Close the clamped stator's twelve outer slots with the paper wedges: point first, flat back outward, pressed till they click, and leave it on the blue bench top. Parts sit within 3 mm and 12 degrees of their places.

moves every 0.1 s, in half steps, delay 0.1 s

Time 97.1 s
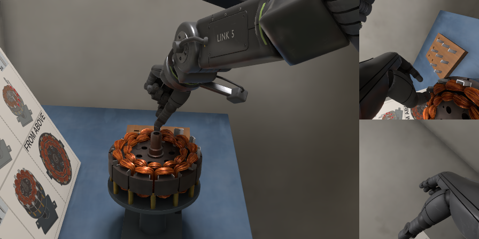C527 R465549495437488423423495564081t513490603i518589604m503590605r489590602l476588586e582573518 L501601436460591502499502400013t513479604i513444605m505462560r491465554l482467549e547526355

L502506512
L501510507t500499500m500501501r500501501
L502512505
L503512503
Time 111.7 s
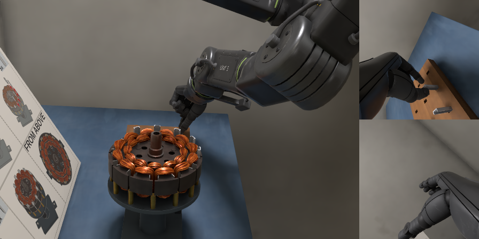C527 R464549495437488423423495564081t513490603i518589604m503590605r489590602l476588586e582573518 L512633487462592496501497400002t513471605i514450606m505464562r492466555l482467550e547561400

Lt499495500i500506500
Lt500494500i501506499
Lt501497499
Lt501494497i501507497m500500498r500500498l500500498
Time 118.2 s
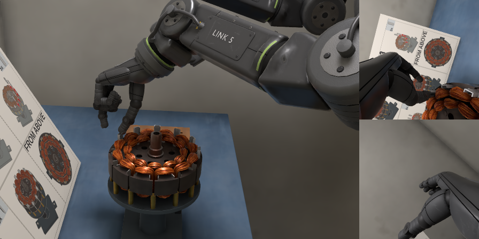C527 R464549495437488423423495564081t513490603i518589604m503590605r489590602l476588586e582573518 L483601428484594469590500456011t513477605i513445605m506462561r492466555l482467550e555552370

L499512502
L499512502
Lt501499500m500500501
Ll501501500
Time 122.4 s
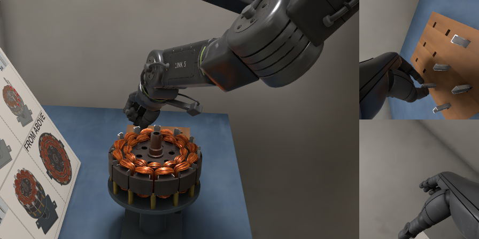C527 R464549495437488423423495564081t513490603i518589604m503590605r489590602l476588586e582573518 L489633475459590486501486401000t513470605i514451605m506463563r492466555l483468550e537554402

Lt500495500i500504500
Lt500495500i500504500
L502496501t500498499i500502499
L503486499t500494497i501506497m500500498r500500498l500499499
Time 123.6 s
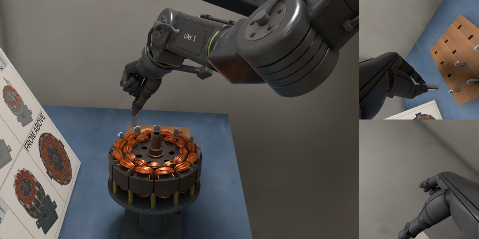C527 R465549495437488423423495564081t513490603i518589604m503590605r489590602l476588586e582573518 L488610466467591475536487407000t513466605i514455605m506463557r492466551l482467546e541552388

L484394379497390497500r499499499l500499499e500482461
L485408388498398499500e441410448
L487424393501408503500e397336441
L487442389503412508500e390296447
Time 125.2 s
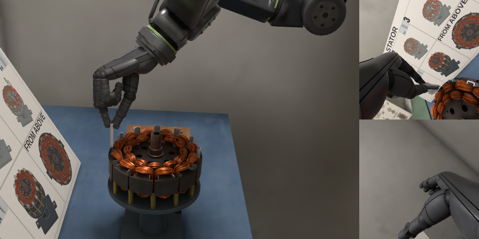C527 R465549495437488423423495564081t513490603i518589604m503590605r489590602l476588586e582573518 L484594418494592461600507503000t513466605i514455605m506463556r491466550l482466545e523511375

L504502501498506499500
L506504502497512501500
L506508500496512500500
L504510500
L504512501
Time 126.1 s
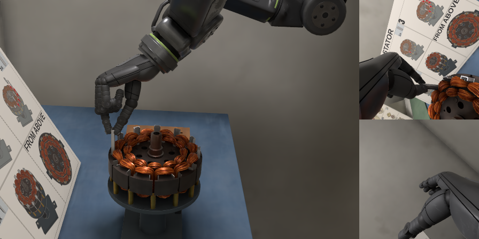C527 R464549495437488423423495564081t513490603i518589604m503590605r489590602l476588586e582573518 L484598418492591460600508497000t513466605i514455605m506463556r491466550l482466545e523513375

L504512501
L504512501
L504512500499500502500
L504512500
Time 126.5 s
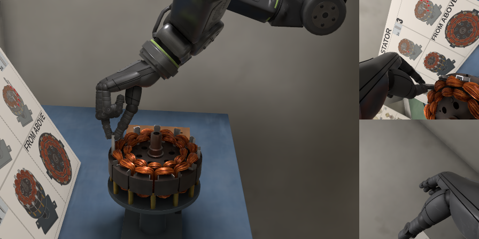C527 R465549495437488423423495564081t513490603i518589604m503590605r489590602l476588586e582573518 L484600418491591460600508497000t513466605i514455605m506463556r491466550l482466545e524515376

L504512500501500503500
hold
L504506501
hold
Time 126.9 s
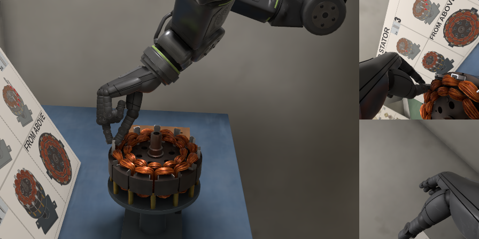C527 R464549495437488423423495564081t513490603i518589604m503590605r489590602l476588586e582573518 L484602418490591461600509497000t513466605i514454605m506463556r491466550l482466545e524516376

hold
L502498501
hold
hold
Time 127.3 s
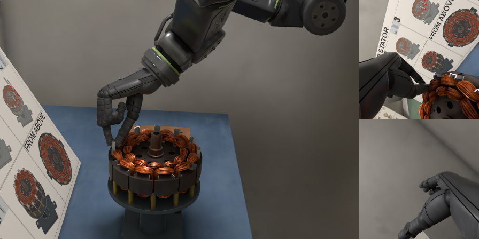C527 R464549495437488423423495564081t513490603i518589604m503590605r489590602l476588586e582573518 L484602418490591461600509497000t513466605i514454605m506463556r491466550l482466545e524516376

L504502501499500502500i501506498
L504504501t501497499i501503499
L504506501t500501500i500499500
hold
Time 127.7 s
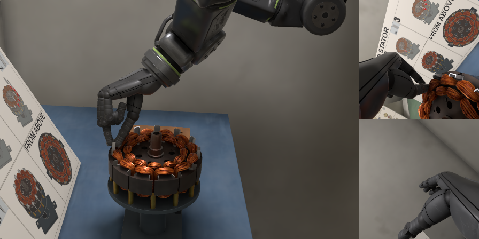C527 R464549495437488423423495564081t513490603i518589604m503590605r489590602l476588586e582573518 L484603418490591460599510497000t513466605i514454606m506463556r491466550l482466545e524517376

L502500501t500502500i500498500
L502496501t500502500i499498500
L502490501499500497500t500505500i499496500e495488502
L500486500499500493500t500510500i499492500m500501502r500500502l500500501
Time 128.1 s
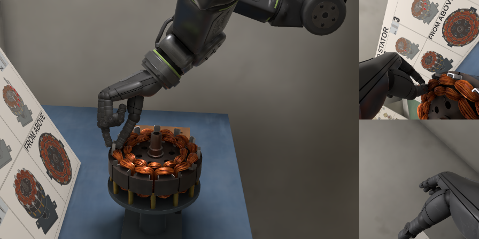C527 R464549495437488423423495564081t513490603i518589604m503590605r489590602l476588586e582573518 L484603418490591460599510497000t513468605i513452606m506463556r491466550l482466545e524517376

L496484500497500490500t500508500m500501503r500501503l500500502
L488484502498500488500m500501504l500500503
L481490503501500487500m500501503r500501503
L475494503501500487500m500500502
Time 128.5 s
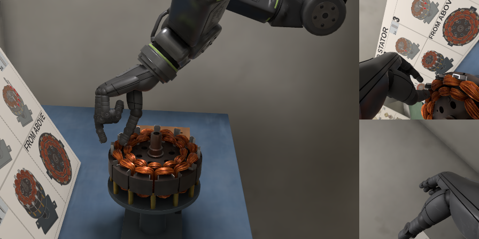C527 R464549495437488423423495564081t513490603i518589604m503590605r489590602l476588586e582574518 L483601418494591460600505497009t512476605i513444606m506464559r491467553l482466547e523514376

L480500503m500500502l500500501
L486502503r500499501
L493506501
L497510501m499499501r500499501
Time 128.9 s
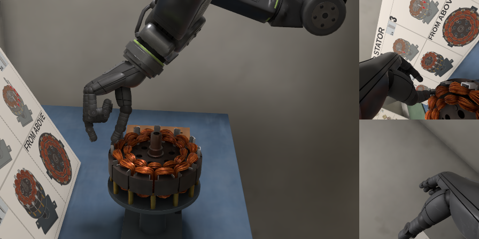C527 R464549495437488423423495564081t513490603i518589604m503590605r489590602l476588586e582574517 L480601418499592460600500497010t512477605i513444606m506464561r491467555l481466549e522513378

L500512500r500500501
L500512500
hold
Lt502500500
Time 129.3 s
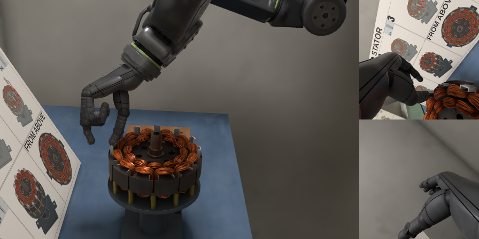C527 R465549495437488423423495564081t513490603i518589604m503590605r489590602l476588586e582574518 L480602418499592460600500497011t511477604i513444606m505464562r491466556l481466549e522515378

L501506498
Lt503500500
Lt504500500
hold
L501496498t505499501
L501482498
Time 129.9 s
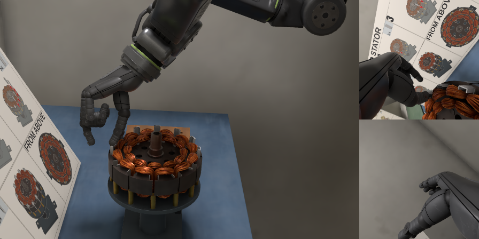C527 R465549495437488423423495564081t513490603i518589604m503590605r489590602l476588586e582574518 L480603418499592460600500497011t511477604i513444606m505463562r491466556l481466549e522515378

L507468514500508500500t505499501e497478497
L518456540501520496500t504499500e493468501
L533458574505540493500t500500499e489470511
L542474603506564490500t498500500e486476518
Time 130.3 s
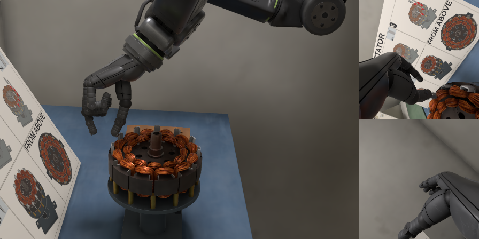C527 R464549495437488423423495564081t513490603i518589604m503590605r489590602l476588586e582573518 L481597423497592461599498487010t516477605i513444606m505463562r491466556l481466549e521511378

L550498622506582485500e490500520
L552522627507594483500t498500500e490518530
L552544627505598483500
L549560623503600482500e485530554
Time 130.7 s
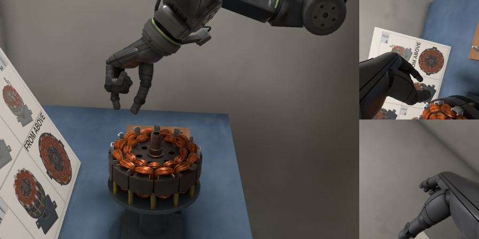C527 R465549495437488423423495564081t513490603i518589604m503590605r489590602l476588586e582573518 L489599443487594467582491443010t513477605i513444606m505463562r491466556l481466549e519511383

L549572619501600481500e484536567
L547578618497600480500e483538586
L547580614497598481500e485540595
L545582609496592483500e490544610
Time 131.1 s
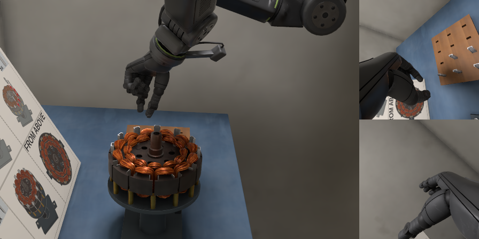C527 R464549495437488423423495564081t513490603i518589604m503590605r489590602l476588586e582573518 L496612462482595474538482409010t513477605i513444606m505463562r491466556l481466549e516517395

L536582592496576488500e499546603
L524580568499554493500e510556582
L515570543499532497500e518556552
L509558521e520552530
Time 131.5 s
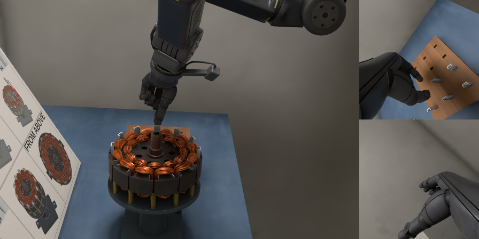C527 R464549495437488423423495564081t513490603i518589604m503590605r489590602l476588586e583574517 L500626475479595479502479402010t513477605i513444606m505463562r491466556l481466549e517525409

L506540507e516538513
Le511524504
hold
hold
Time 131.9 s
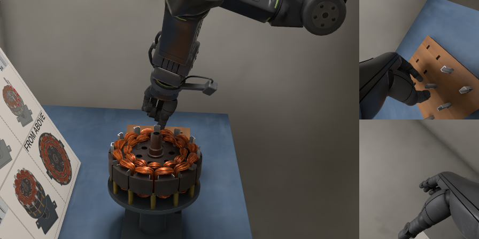C527 R465549495437488423423495564081t513490603i518589604m503590605r489590602l476588586e583573518 L500630476479595479501479402010t513477605i513444606m505463562r491466556l481466549e519530411

hold
hold
L502508501t500495500i501506500l501501501
L504516501503498499500e509518504
L504518500i500507500e511522500
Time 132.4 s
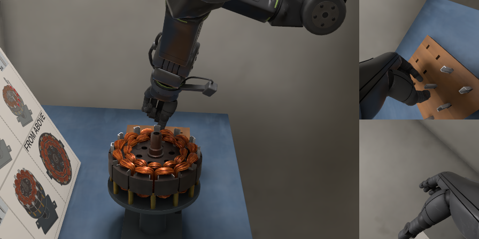C527 R464549495437488423423495564081t513490603i518589604m503590605r489590602l476588586e583573518 L500631476479595479501479402007t513475605i513446606m505463562r491466556l482467549e519531411

L503512499t500495500i500507500e510520496
L503506499i500506500e506514496
Lt500496500i501507499e503508499
Lt500495500
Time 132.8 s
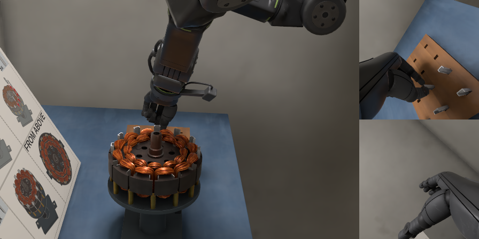C527 R465549495437488423423495564081t513490603i518589604m503590605r489590602l476588586e582573518 L500633476479596480502480402000t513470605i513454606m505463562r491466556l482467550e521534410

Lt499498500i500502500
Lt500495498i501506498m500500499r500500499
L503498499t500494497i501508497m501500497r500500497l500500498
L503486499t501492497i502509497e499498491
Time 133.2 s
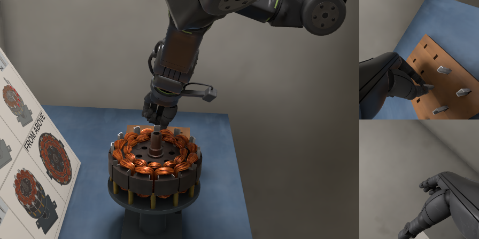C527 R465549495437488423423495564081t513490603i518589604m503590605r489590602l476588586e582574518 L500633476479596480502480402000t513469605i514457605m505463562r491466555l482467550e521534410

L501470498i501505498m500500497e500496478
L501446498500496500500m500500497r500500498l500500498
L500426494500488500500r500500498
L497406475503466499500
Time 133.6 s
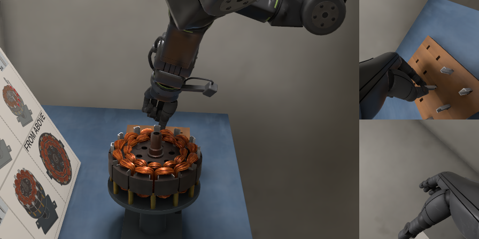C527 R464549495437488423423495564081t513490603i518589604m503590605r489590602l476588586e583573518 L500628476480596480503480402000t512469605i515459605m505463558r492467552l482467547e520532405

L492394456504442500500t502491498m500500498r500499498l500499498
L482392432504418500500
L477396417504404501500e522484403
L474402405502396501500e522482414
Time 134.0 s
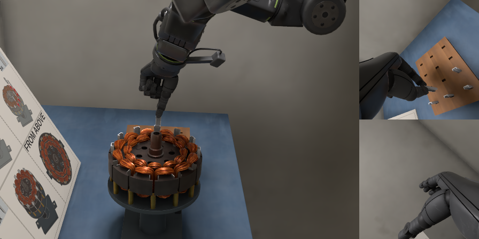C527 R464549495437488423423495564081t513490603i518589604m503590605r489590602l476588586e583573518 L499612468488596476534481408000t512469605i515459605m505463556r492466550l482466545e522529390

L472406403498394499500e517474427
L474410399497394497500e512464438
L473414396497392497500e508458447
L474428388499392497500e504442452
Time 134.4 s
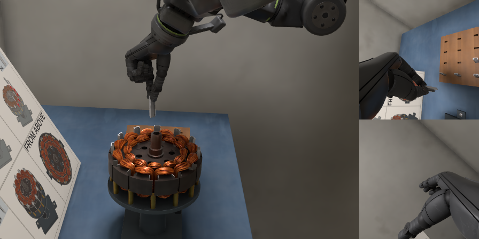C527 R465549495437488423423495564081t513490603i518589604m503590605r489590602l476588586e582573518 L495597452504596474579481441000t512469605i515459605m505463555r492466550l482466545e525524379

L471444380500392500500e500426457
L474466373500394506500e498418462
L473484370498396514500e495418474
L474496371496398526500e496432483
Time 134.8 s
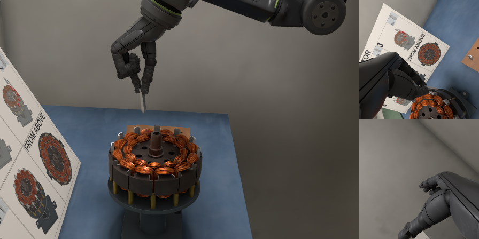C527 R464549495437488423423495564081t513490603i518589604m503590605r489590602l476588586e582573518 L491588434517597481598482495000t512469605i515459605m505463555r492466550l482466545e525512371

L475502376492406531500e493444495
L480512390490426530500e496468499
L482522411490448524500e501492496
L489532442e499506504
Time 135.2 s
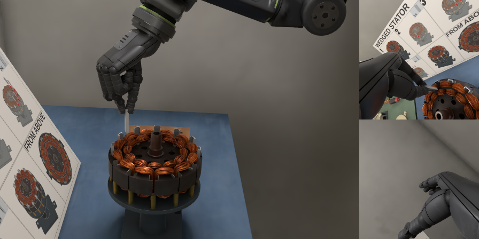C527 R464549495437488423423495564081t513490603i518589604m503590605r489590602l476588586e582573518 L487590415510598485591497542000t512469605i514459605m505463555r492466550l482466545e525506370

L496534468495486507500e497514507
L500524489e496514509
hold
L504504501
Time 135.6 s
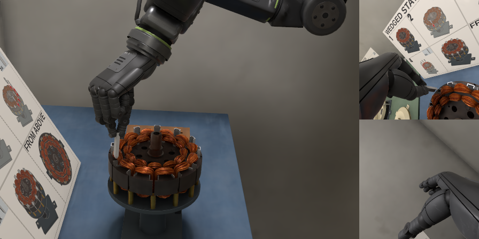C527 R464549495437488423423495564081t513490603i518589604m503590605r489590602l476588586e582573518 L485594409507598483586502550000t512469605i514459605m505463555r492466550l482466545e525508370

hold
hold
hold
L500498500502496501500
L501498498505488498500
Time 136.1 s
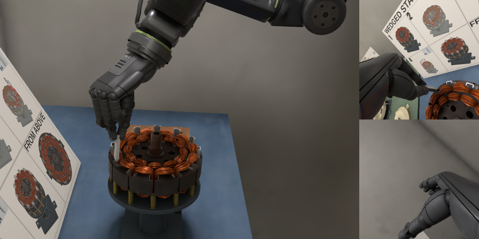C527 R464549495437488423423495564081t513490603i518589604m503590605r489590602l476588586e583573518 L486595409507598483586502551000t512469605i514459605m505463555r492466550l482466545e525508371

L499498497509482495500e497494503
L500498496511478494500e493484506
L499498497509480493500
L500500500
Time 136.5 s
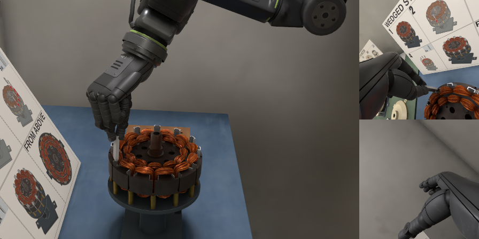C527 R464549495437488423423495564081t513490603i518589604m503590605r489590602l476588586e582573518 L485595408512599490580497560000t512469605i514459605m505463555r492466550l482466545e525506371

L502502501
L502506501
L502510501
L502512501
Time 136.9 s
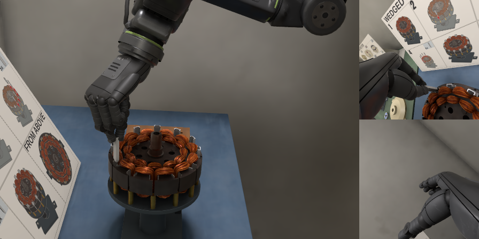C527 R464549495437488423423495564081t513490603i518589604m503590605r489590602l476588586e582573518 L485596408513599491579495562000t512469605i514458605m505463555r492466550l482466545e524507371

L504512501
L504512501499500502500
L504512501
L504514501
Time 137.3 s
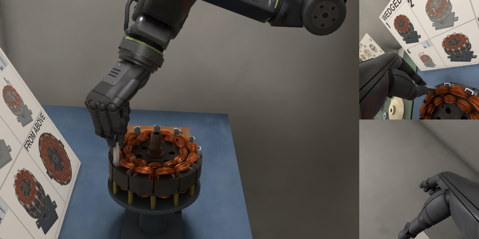C527 R464549495437488423423495564081t513490603i518589604m503590605r489590602l476588586e582573518 L485598408513599491579496562000t513469605i514458605m505463555r492466550l482466545e524508372

L504512501499500502500
L504512501499500504500
L504512501
L504514501
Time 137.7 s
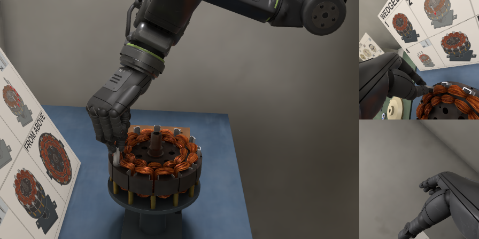C527 R464549495437488423423495564081t513490603i518589604m503590605r489590602l476588586e582573518 L485600408512599490579497562000t513469605i514458605m505463555r492466550l482466545e524510373

L504510501
hold
hold
hold
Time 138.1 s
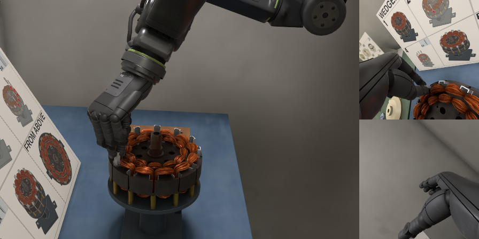C527 R464549495437488423423495564081t513490603i518589604m503590605r489590602l476588586e582573518 L486602409511599490579497562000t513469605i514458605m505463555r492466550l482466545e524511373

L504504501t502493498i500503499
L503506503499500502500t501498500i500501500e494498509
L503506503t500501500i500499500e494498510
Lt500502500i500499500e498502506
Li500499500
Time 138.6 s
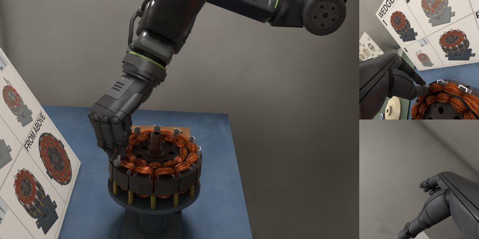C527 R464549495437488423423495564081t513490603i518589604m503590605r489590602l476588586e582573518 L486603409510599490579498562000t512470605i514456606m505463555r492466550l482466545e523511374

L502496501t501503500i500498501
L502492501t501506500i499494501m500500501r500500501l500500501
L502488501t501511499i499488500m500500504r500500502
L499486497t500507499i499490499m500500505r500500503l500500502
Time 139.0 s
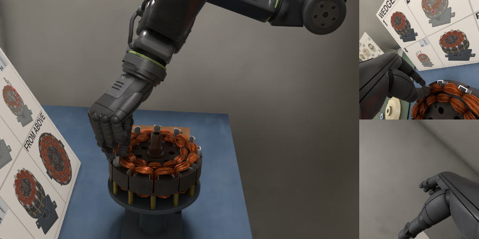C527 R464549495437488423423495564081t513490603i518589604m503590605r489590602l476588586e583573518 L486602409510599490579498562005t513475605i513451606m505463557r492466551l482466546e524511374

L496484494t500502499m500500502l500500502
L490488492m500500502
L487494490t500498500m500500502r500500502l500500501
L489500491l500500501
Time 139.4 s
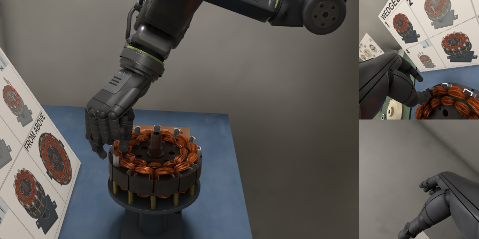C527 R465549495437488423423495564081t513490603i518589604m503590605r489590602l476588586e583573518 L484600408511599490579498562011t513478604i513444605m505463560r492466553l481466547e524509373

L491504494m500500502l500500501
L496508499r500500501
L498510499
L500512500l501501502
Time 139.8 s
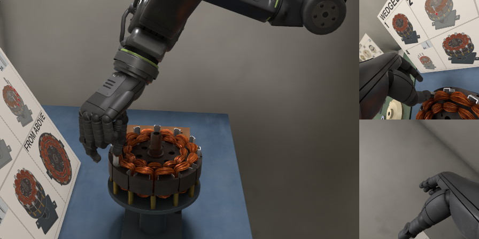C527 R464549495437488423423495564081t513490603i518589604m503590605r489590602l476588586e583573518 L483602407511599490579498562011t513477604i513444605m505464562r492466555l481466548e524510373

L500512500
Ll501500501
Ll500501500
hold
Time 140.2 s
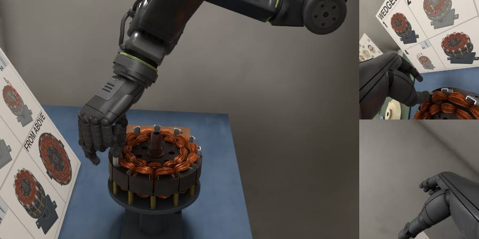C527 R465549495437488423423495564081t513490603i518589604m503590605r489590602l476588586e582573518 L482603407510599490579498562011t511477604i513444605m505464562r492466555l482467550e524511374

hold
L503490499t502499501e498490499
L506474502500502500500e497478497
L515460528500516500500t502499501
L528454559501534498500
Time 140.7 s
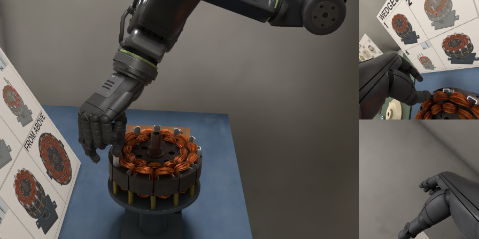C527 R464549495437488423423495564081t513490603i518589604m503590605r489590602l476588586e582574518 L483600408510599490580498560010t513477605i513444605m505464562r492466555l482468550e524508373

L541464590503560497500t500500499
L550480606504580495500e489484517
L553492614503594493500e486488524
L554498617504600491500e490502520
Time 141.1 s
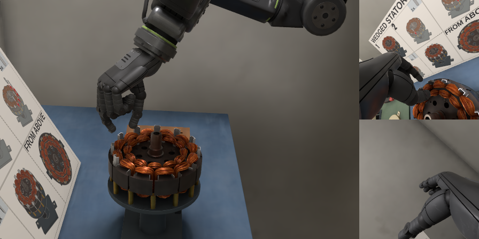C527 R465549495437488423423495564081t513490603i518589604m503590605r489590602l476588586e582573518 L489595423508599487597495525010t513477604i513444605m505464562r492466555l482468550e522505375

L554506617502604490500e496526516
L555514615502606490500e495530517
L554526612501606492500e494540526
L551538609499606491500e488538540
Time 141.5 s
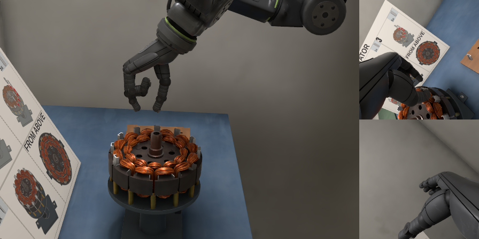C527 R464549495437488423423495564081t513490603i518589604m503590605r489590602l476588586e582573518 L498598441506598483594489468010t513477604i513444605m505464562r492466555l482468550e521509378

L548552606499604491500e484536552
L546564600497604492500e481534563
L545570598497604492500e483540575
L545572596496604494500e485542585
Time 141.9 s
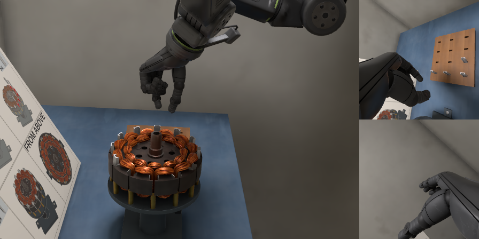C527 R464549495437488423423495564081t513490603i518589604m503590605r489590602l476588586e582573517 L504607458500598479561484422010t513477604i513444605m505464562r492466555l482468550e518515388

L546576594496602494500e487542596
L543580591495596496500e492546605
L533582574497574497500e504556592
L523578555498550499500e516564567
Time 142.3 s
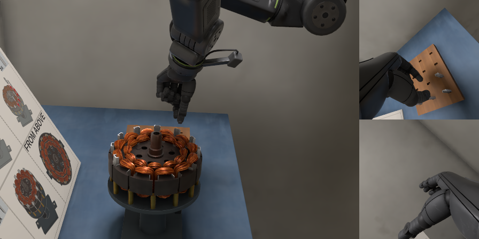C527 R464549495437488423423495564081t513490603i518589604m503590605r489590602l476588586e582574517 L511620472492597478512479403010t513477604i513444605m505464562r492466555l482468550e516522404

L514566529500526500500e523562535
L507552514e523554513
L505532504502504501500e516538502
Le509520499
